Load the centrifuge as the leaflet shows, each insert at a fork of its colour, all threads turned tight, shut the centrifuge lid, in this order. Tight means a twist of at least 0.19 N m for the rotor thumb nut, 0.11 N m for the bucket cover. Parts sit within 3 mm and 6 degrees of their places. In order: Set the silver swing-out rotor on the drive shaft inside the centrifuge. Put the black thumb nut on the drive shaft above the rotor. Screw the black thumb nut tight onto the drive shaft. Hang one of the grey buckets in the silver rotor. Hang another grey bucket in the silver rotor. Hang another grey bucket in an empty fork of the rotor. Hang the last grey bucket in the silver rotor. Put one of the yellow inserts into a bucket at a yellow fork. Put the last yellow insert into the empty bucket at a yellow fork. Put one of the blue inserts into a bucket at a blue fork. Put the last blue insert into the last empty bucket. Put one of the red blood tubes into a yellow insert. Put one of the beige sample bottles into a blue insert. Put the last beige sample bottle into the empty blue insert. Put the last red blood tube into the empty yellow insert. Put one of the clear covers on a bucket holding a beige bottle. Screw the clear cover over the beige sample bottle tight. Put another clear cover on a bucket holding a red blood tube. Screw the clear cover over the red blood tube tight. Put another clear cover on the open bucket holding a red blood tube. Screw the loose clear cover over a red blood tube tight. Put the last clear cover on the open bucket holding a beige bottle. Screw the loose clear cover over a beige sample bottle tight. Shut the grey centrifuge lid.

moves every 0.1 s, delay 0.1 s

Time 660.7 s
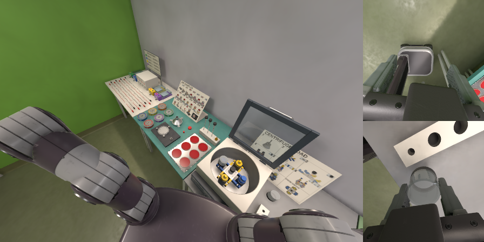C547 R608713240501600499586500551054e599589240 L396669300500600500542500591094e426550287

R487459530501469501500
R487460530501469501500
R487460530501470501500
R487460531501469501500
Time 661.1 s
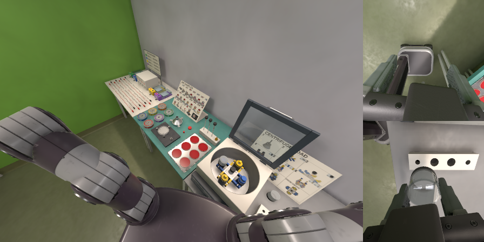C547 R603694253501600499555500583054e594571250 L396669300500600500542500591094e426550287

R487461532501469502500
R485466535501468502500
R482473538501467501500
R478481542501466501500
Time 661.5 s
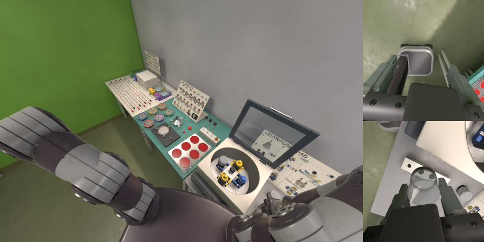C547 R597678267501600499511501599054e589554262 L396669300500600500542500591094e426550287

R476490544500467501500
R479497538500472501500
R486500525501482501500
R491501516501489501500
